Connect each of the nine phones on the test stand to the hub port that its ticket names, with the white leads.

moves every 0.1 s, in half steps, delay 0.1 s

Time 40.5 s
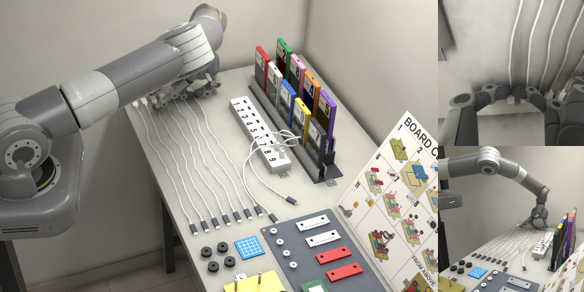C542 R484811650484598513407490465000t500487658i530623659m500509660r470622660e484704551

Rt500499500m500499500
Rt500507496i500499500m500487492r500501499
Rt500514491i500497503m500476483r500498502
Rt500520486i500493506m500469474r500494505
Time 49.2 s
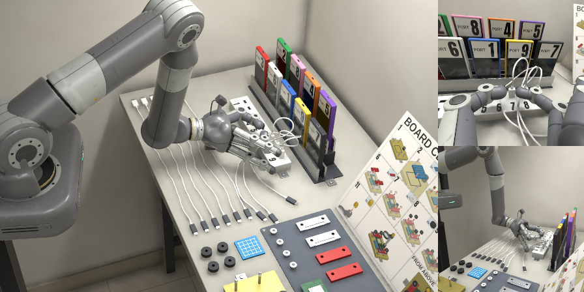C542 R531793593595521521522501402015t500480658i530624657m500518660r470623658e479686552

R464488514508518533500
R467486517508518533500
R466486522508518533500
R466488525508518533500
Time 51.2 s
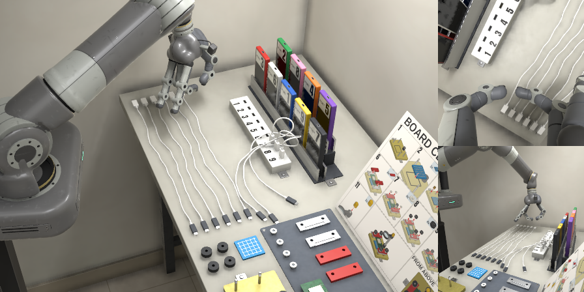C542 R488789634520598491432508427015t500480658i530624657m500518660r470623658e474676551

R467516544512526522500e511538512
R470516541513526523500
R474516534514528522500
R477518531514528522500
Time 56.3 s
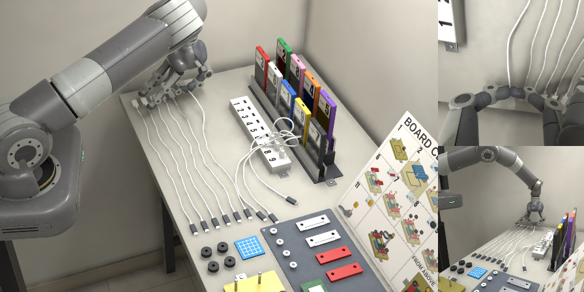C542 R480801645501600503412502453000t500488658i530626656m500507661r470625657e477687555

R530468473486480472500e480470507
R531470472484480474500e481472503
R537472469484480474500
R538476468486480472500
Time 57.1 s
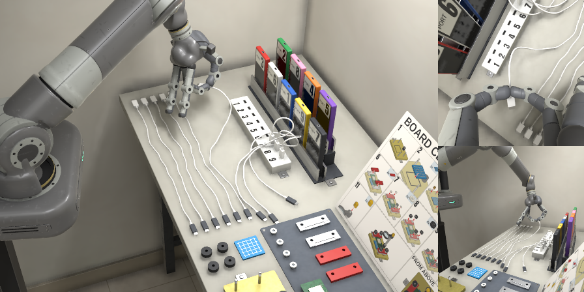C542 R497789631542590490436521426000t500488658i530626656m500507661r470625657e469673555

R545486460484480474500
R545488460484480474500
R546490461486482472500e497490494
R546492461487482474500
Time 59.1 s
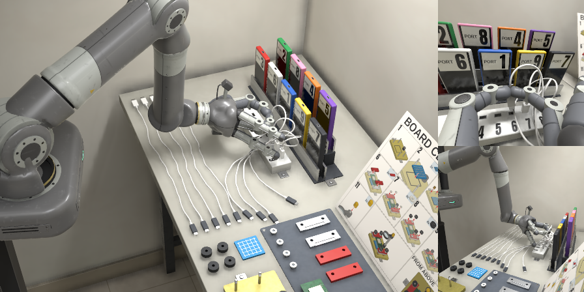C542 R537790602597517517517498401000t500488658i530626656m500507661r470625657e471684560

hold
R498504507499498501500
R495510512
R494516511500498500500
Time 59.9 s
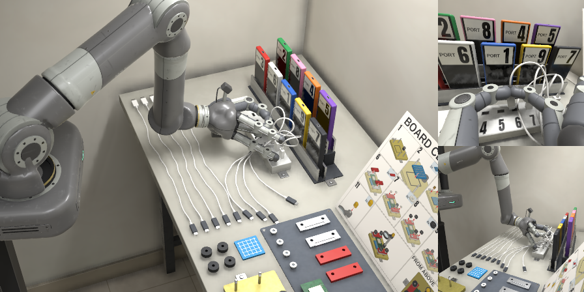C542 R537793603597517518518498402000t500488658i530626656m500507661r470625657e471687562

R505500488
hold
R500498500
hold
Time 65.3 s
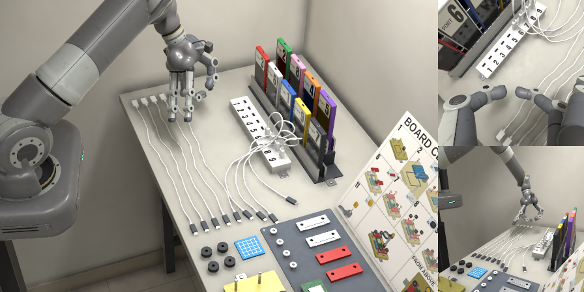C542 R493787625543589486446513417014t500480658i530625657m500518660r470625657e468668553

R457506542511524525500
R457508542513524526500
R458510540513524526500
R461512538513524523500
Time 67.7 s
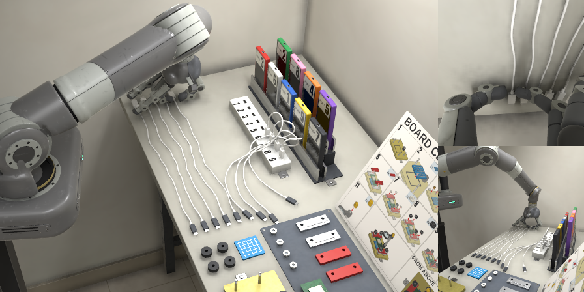C542 R471811645484598513407490464014t500481657i530625657m500518660r470625657e482693551

Rt500499501
Rt500503501m500496500
Rt500504501m500495500
Rm500495500
Rt500504501m500495500
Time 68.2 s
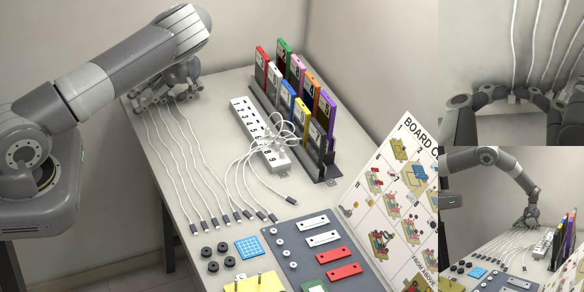C542 R471811645484598513407490464008t500483657i530625657m500514660r470625657e482693551

Rt500503500m500495500
Rt500503500m500495500
Rt500503500m500495500
Rt500503501
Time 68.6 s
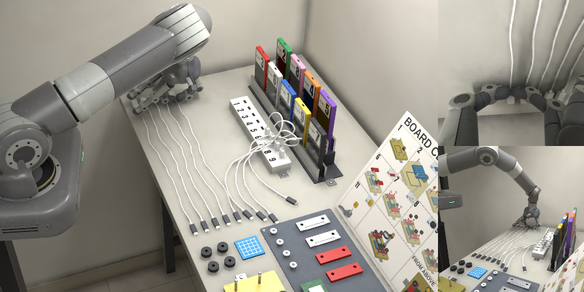C542 R471811645484598513407490464000t500487657i530625657m500509660r470625657e482693551

Rt500499500m500499499
Rt500507496i500498502m500487492r500497502
Rt500514491i500494505m500476483r500494505
Rt500520487i500491508m500468475r500493506
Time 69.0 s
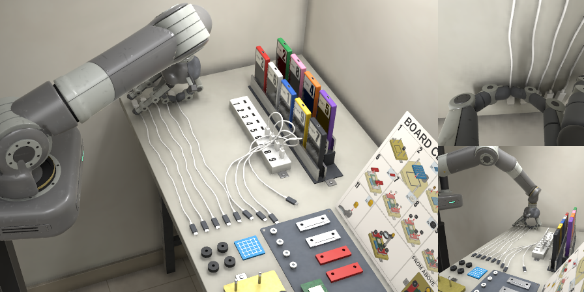C542 R471811645484598513407490464000t500488657i530624658m500508660r470623658e482693551

Rt500519487i500491507r500492506
R500500500t500519487i500492506r500492506
Ri500492506m500469475r500492506
Ri500505496m500470476r500505496
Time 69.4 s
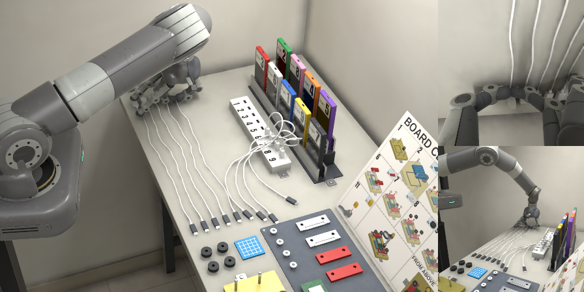C542 R471811645484598512407489464000t500488657i530614666m500507660r470614665e482693551

Ri500513489r500513489
Ri500511490
Ri500509492
hold
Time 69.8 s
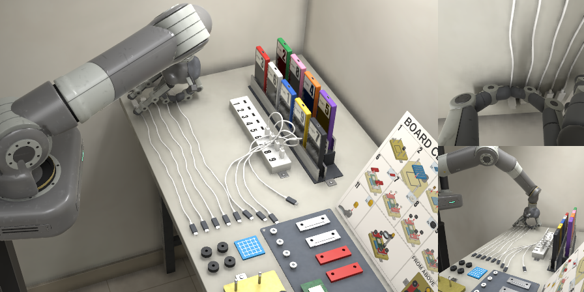C542 R471811645484598512407489464000t500489657i530623658m500507661r470624657e482693551

hold
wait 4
R501484499499498496500
R504466496495494491500
R509458495491486484500
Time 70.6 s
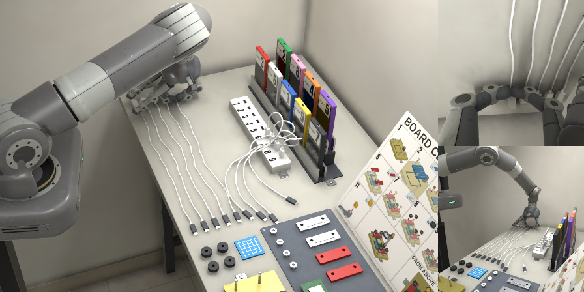C542 R471810645485598512407491463000t500489658i530627655m500507661r470626655e481692551

R513460494489480475500
R518464490486480472500
R522466486486480472500
R526468482486478472500e475472511
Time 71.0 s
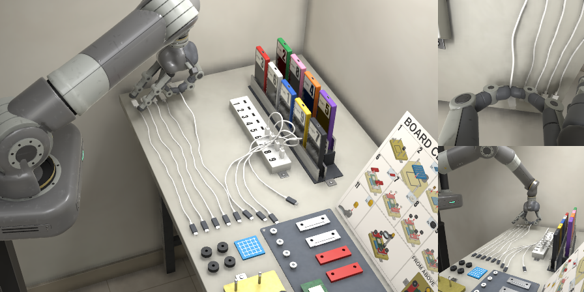C542 R474801643500600503412502452000t500489658i530627655m500507661r470626655e475683555

R529468479487478474500e477470507
R534472478487480474500e474468507
R538472476487480471500e475472509
R540476475487480471500
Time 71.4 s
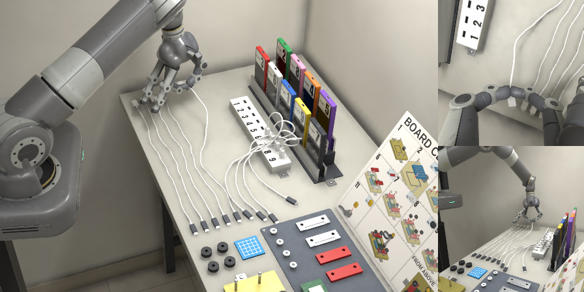C542 R482794639521598495423513438000t500489658i530627655m500507661r470626655e469676557

R542478472486480472500
R544480471486480472500
R545482470486480472500
R548484470487480474500
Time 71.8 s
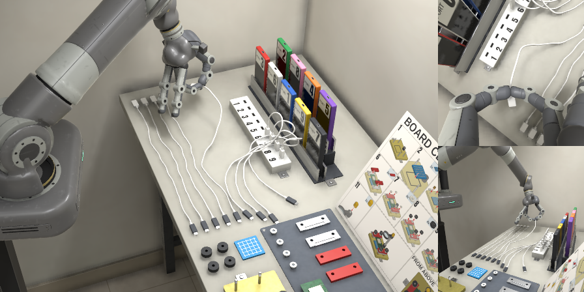C542 R491789633542590491438522425000t500489658i530627655m500507661r470626655e465670558

R550486469489478473500
R548488467487478471500
R547490468486480472500
R548492470486480472500e499498499
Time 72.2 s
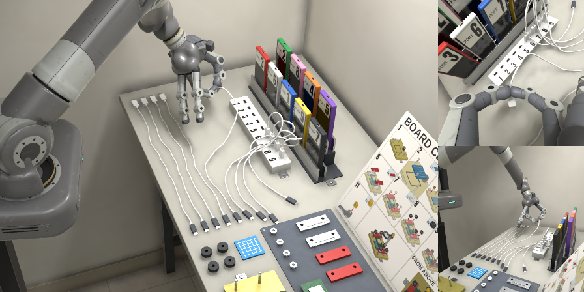C542 R503786626562578492457525413000t500489658i530627655m500507661r470626655e463666557

R548496470489480473500
R548498470489480473500
R545498473486480472500
R544502474486480472500
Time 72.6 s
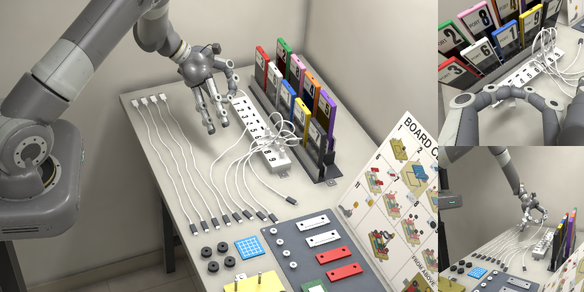C542 R514784619577563496476523406000t500489658i530627655m500507661r470626655e462666557

R542506472489480473500
R540506475489478473500
R535508479489478473500
R532512482489480473500e514532512
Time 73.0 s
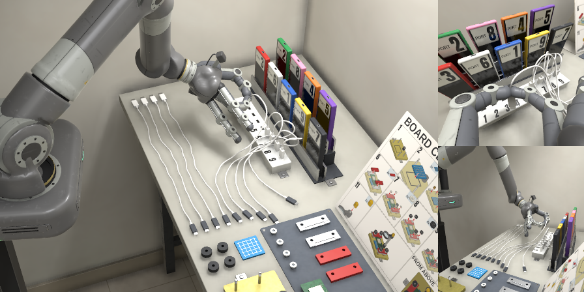C542 R524784614589546504496516401000t500489658i530627655m500507661r470626655e463669559

R531514483487480471500
R529516485486480472500
R523516490487480474500
R516516494493484480500
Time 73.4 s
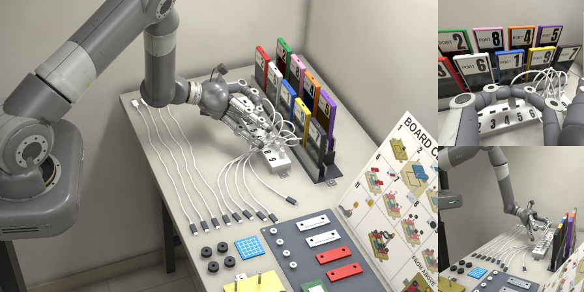C542 R531787610595527515514505401000t500489658i530627655m500507661r470626655e465677562

R511516498496490487500
R507510499496496493500
hold
R500500497500500500500
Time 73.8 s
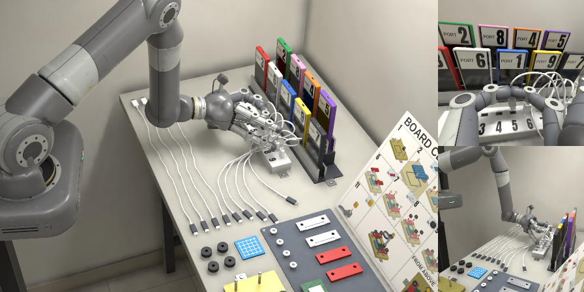C542 R534790610596517522523498403000t500489658i530627655m500507661r470626655e467684565

hold
R500502497
R499512499
R499520499
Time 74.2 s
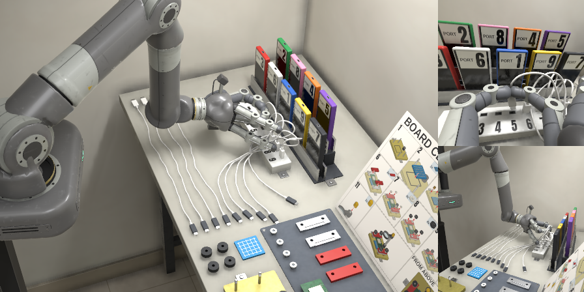C542 R534790610596517522523498403000t500489658i530627655m500507661r470626655e467684565

R500518500503500500500
R503510500
R503508500
R501508499
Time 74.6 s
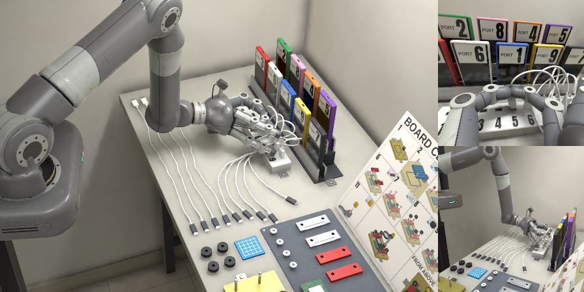C542 R534793610596517523523499403000t500489658i530627655m500507661r470626655e467687566

R500510497
R497512494
R493516490
R491520487
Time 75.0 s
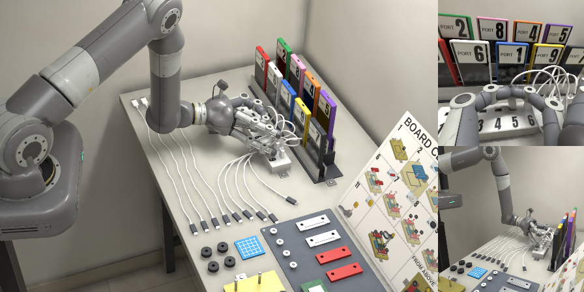C542 R534794610596517523523499403000t500489658i530627655m500507661r470626655e467688566

R490526482
R488532478
R488536478
R491536481
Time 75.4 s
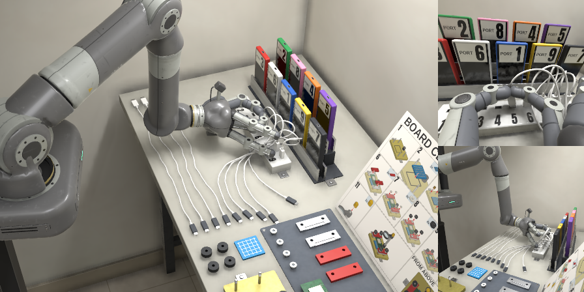C542 R533794609596516523524500403000t500488658i530627655m500507661r470626655e467689566

hold
hold
hold
R497512497t500495499i500498502m500509498r500499502
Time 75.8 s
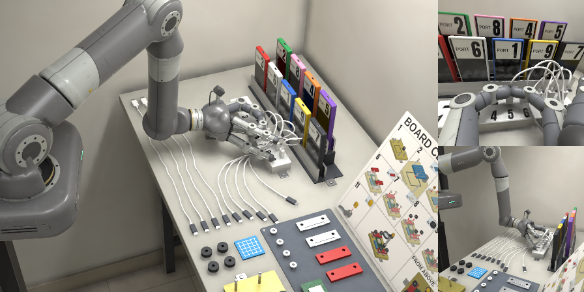C542 R532795607596515523524500403000t500488659i530627655m500507661r470626655e468690566

R500500500t500490500m500514498
R501496501t500489500m500516498
Rt500490500m500511501
R496496498t500497500m500502501
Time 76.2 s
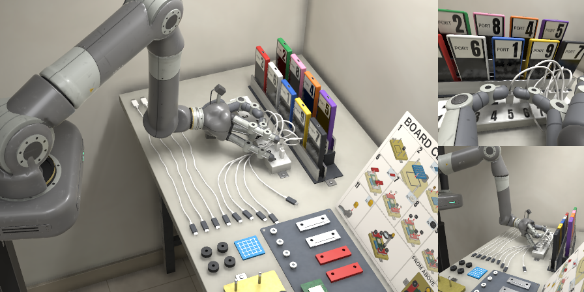C542 R533795607596517523523499403012t500481658i530625657m500517659r470625656e467688566

R496500498t500501500m500497501
R497500500
Rt500502500
hold
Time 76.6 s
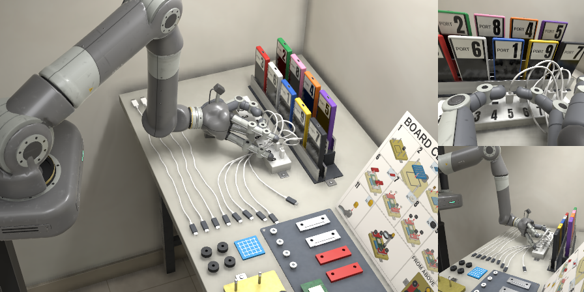C542 R532795607596517523523499403017t500479658i530625657m500519660r470625657e467688566

hold
R478494496
R454488493501502504500
R450486499503510516500
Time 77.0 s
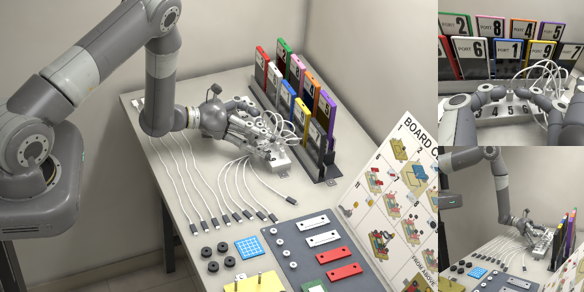C542 R528794606596518523523499403015t500480658i530625657m500518660r470625657e467687566

R460488504507516526500
R464488505508518530500
R461488508507520532500e497452473
R460488512507520532500
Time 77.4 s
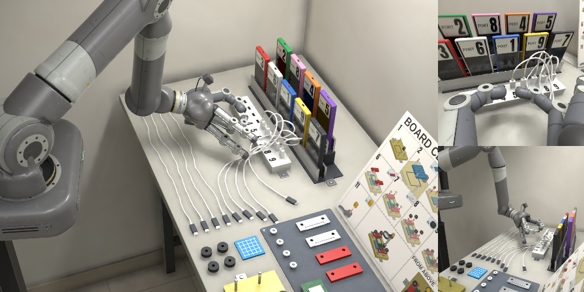C542 R519792607593535513511508401015t500480658i530625657m500518660r470625657e464677564

R461488514508520530500
R460488515508520530500
R458486516508520530500
R458488519507520532500
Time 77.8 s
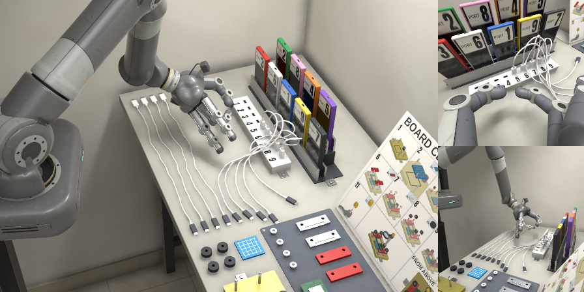C542 R509790610583555502493514401015t500480658i530625657m500518660r470625657e462668559

R458490522507520532500
R459490523508522530500
R458490525508522530500e508494485
R455494527508522530500e511500488
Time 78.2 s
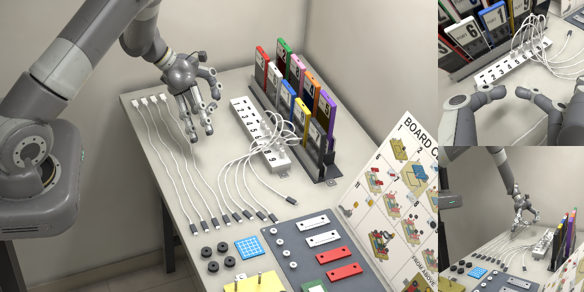C542 R499788615568573494473517405015t500480658i530625657m500518660r470625657e461663555

R456496529509522527500e510504493
R456498532509522527500
R457500533510522529500
R457500536510524529500
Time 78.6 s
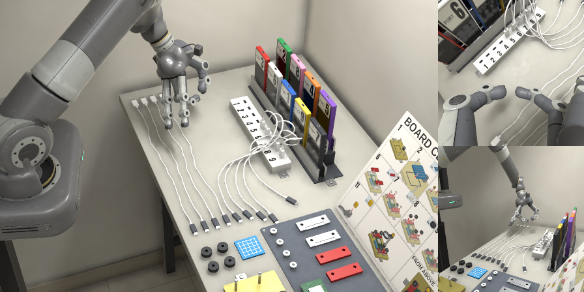C542 R489787621549586489454515413015t500480658i530625657m500518660r470625657e463664554

R457502536509524527500
R457506539510524526500
R460508539511524525500
R461510538511524525500
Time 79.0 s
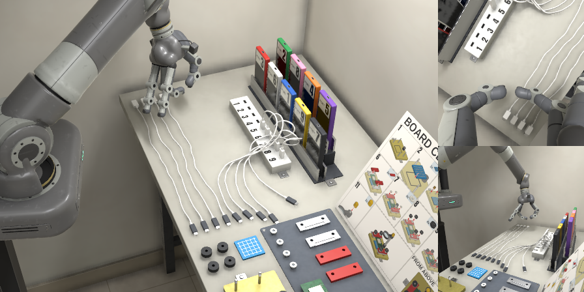C542 R479788630528595488436510424015t500480658i530625657m500518660r470625657e465667555

R463514536511524525500
R463516536513524526500
R467516535514524525500
R471518531516526523500
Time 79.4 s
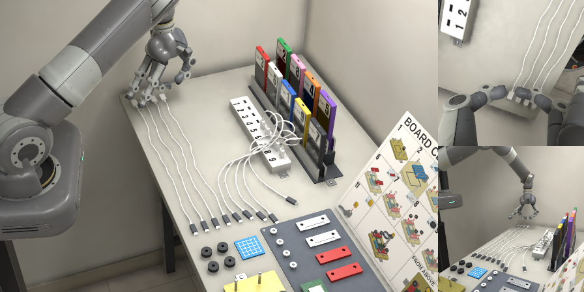C542 R470791638508599494421502438015t500480658i530625657m500518660r470625657e468673557

R475518526516526523500
R479522519516524523500
R486522515516522521500e541536471
R491520508513518518500e543540470
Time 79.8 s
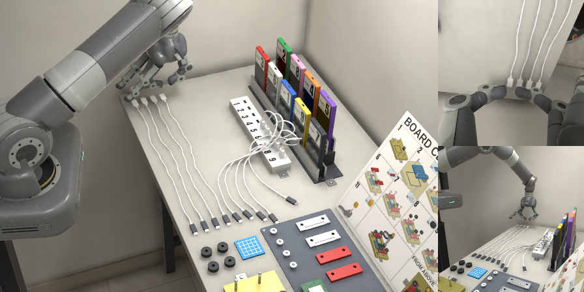C542 R464796644491599505411494455015t500480658i530625657m500518660r470625657e473679555

R496518504508512512500e531532478
R497510503505504506500
hold
R501500499500500500500
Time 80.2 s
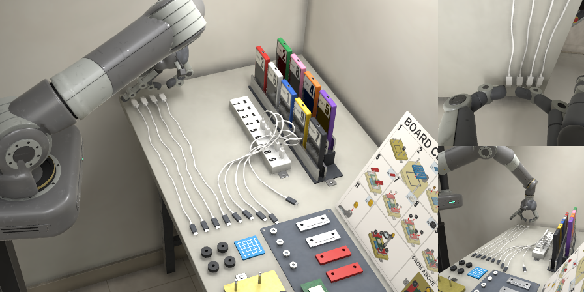C542 R463799646484598512409490461015t500480658i530625657m500518660r470625657e480685550

hold
R500506497
R506534489
R511562482
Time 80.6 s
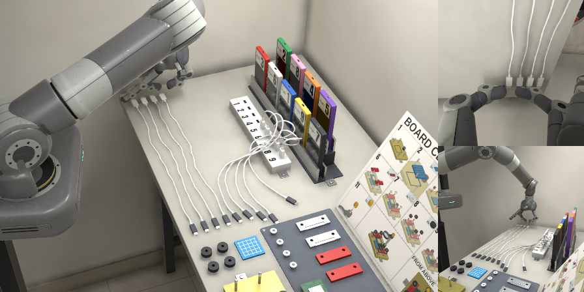C542 R463800645484598511409490461015t500480658i530625657m500518660r470625657e480686550

R509558486
R503536494
R500514500
hold
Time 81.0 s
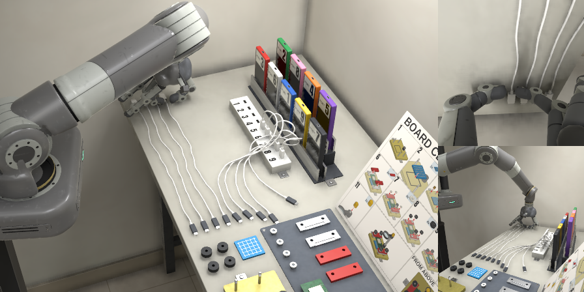C542 R465811643484598511409489461015t500480658i530625657m500518660r470625657e482691551

hold
Rt500504500m500495500
hold
Rm500495500
Rt500503500m500495500
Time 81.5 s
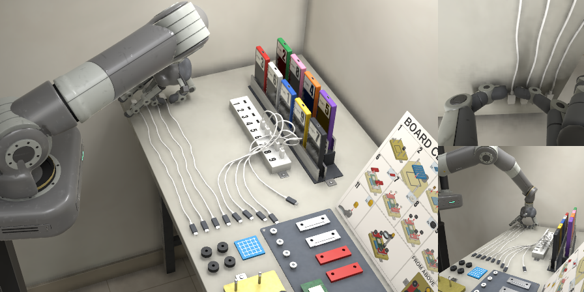C542 R465811643484598511409490461010t500482658i530625657m500515660r470625657e482691551

R499502499t500503501m500495500
Rt500503501m500495500
Rt500503501m500496500
Rt500504500m500497500
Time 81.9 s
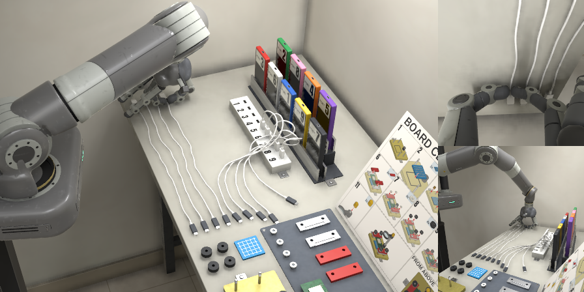C542 R465811643484598511409490461001t500486658i530625657m500509660r470625657e482691551

Rt500504500m500495500
R500502500t500502498i500499501m500494496r500499501
Rt500510494i500496504m500481488r500496504
Rt500517488i500493506m500471478r500493506
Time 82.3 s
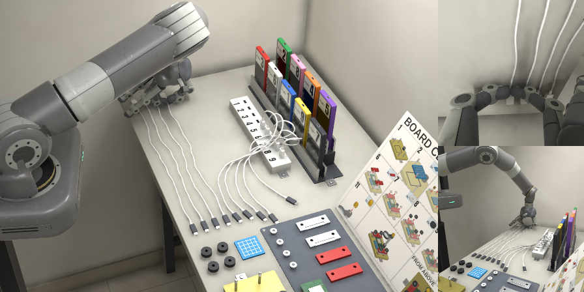C542 R465811643484598511409490461000t500488658i530625657m500508661r470625657e482691551

R500502500501500501500t500520486i500492507m500468474r500492507
Ri500490508r500490508
Ri500492506r500492506
Ri500507494r500507494
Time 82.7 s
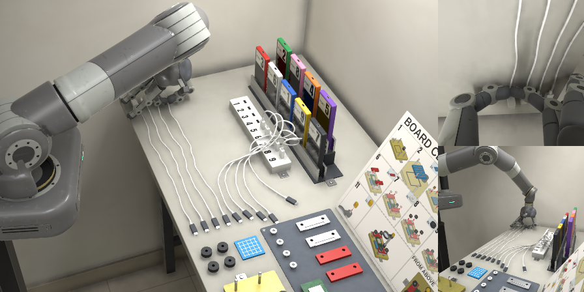C542 R465811643484598512409489461000t500488657i530616665m500507661r470616665e482692550

Ri500508494r500507494
Rr500508493
Ri500508492r500509492
hold
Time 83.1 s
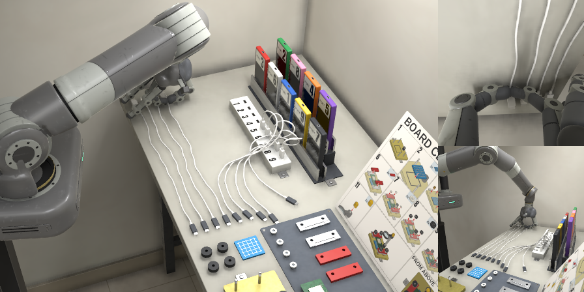C542 R465811643484598512409489461000t500488657i530620661m500507661r470619662e482692550

hold
hold
hold
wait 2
R501484499497496497500
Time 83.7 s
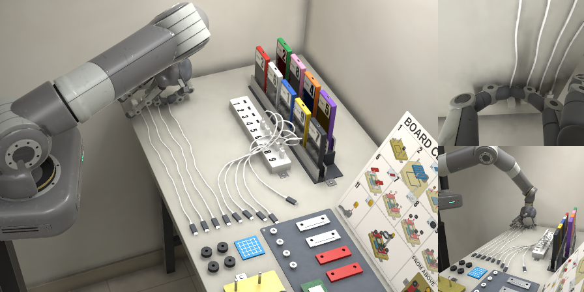C542 R465811643484598512409489461000t500488657i530621660m500507661r470626656e482692550

R504468496495492491500
R507460496494486484500
R512462495491480478500
R516464494489478475500
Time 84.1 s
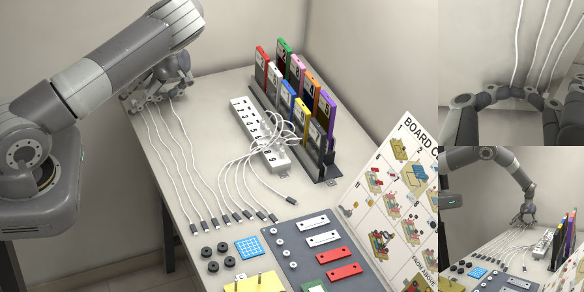C542 R466804642491599507412496454000t500488658i530621660m500507661r470626656e479687552

R522466491487478474500
R527468489487478474500
R530470486489478473500
R533472486489478473500
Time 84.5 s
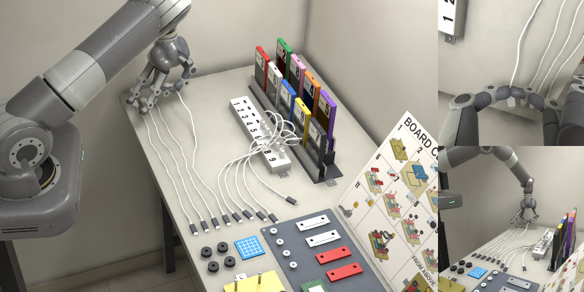C542 R472797640511599498421507439000t500488658i530621660m500507661r470626656e472679556

R536474483489478473500
R541476482489478473500
R542478481489480473500e486482502
R544478480489480473500
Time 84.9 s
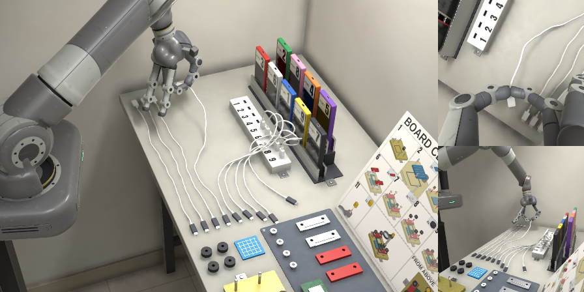C542 R481791636532595494436517425000t500488658i530621660m500507661r470626656e467673557

R548482478489480473500
R549482477489480473500
R549484477489480473500
R552486477489480473500
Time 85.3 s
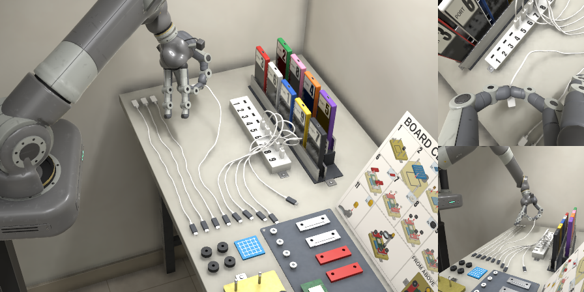C542 R492787631552585493452522415000t500488658i530621660m500507661r470626656e464669557

R554490476489480473500
R554492476490480471500
R552494477490482471500e499502501
R551496479490482471500e501506504
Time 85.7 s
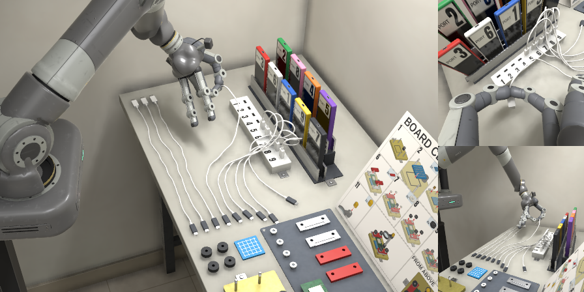C542 R505785626569572496471522407000t500488658i530621660m500507661r470626656e462667557

R552498477489482470500e501508507
R549500477489482470500
R548504478487482471500
R546506480487482471500
